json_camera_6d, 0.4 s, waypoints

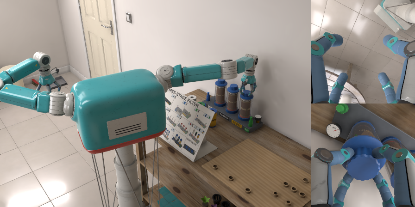R 553 -66 2068, 5 85 52, -31 -48 82, 42, tips 0 -27 123, 27 0 122, 0 28 123, -29 0 123. L -584 -50 1897, 4 85 52, 95 -19 23, 80, tips 0 46 123, 47 0 123, 0 -47 123, -46 0 123. Base. Camera 1259, -5 -85 -52
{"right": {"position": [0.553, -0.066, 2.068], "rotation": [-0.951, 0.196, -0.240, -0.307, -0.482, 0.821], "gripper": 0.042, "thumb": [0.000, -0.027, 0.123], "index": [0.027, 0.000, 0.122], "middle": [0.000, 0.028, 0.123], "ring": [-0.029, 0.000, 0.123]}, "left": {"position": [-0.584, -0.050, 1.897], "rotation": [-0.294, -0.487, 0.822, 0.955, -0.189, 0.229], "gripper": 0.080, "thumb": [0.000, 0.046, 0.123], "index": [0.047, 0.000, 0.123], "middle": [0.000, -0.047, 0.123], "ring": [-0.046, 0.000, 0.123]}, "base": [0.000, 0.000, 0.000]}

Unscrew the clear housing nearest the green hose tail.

{"right": {"position": [0.552, -0.068, 2.067], "rotation": [-0.415, 0.488, -0.768, -0.908, -0.180, 0.377], "gripper": 0.027, "thumb": [0.000, -0.008, 0.114], "index": [0.004, 0.000, 0.111], "middle": [0.000, 0.002, 0.110], "ring": [-0.002, 0.000, 0.110]}, "left": {"position": [-0.584, -0.050, 1.897], "rotation": [-0.294, -0.487, 0.822, 0.955, -0.189, 0.229], "gripper": 0.080, "thumb": [0.000, 0.046, 0.123], "index": [0.047, 0.000, 0.123], "middle": [0.000, -0.047, 0.123], "ring": [-0.046, 0.000, 0.123]}, "base": [0.000, 0.000, 0.000]}
